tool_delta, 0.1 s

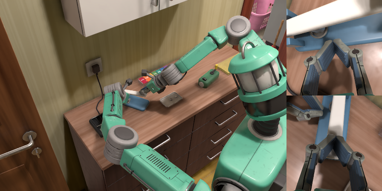R -19 922 1011, -60 74 30, 45 0 89, 0. L -106 974 1006, 14 79 59, 92 11 -37, 0. Base. Camera 1023, -1 68 73, 100 2 0

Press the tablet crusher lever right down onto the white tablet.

R496500504500500500501 L500500500 B500500500
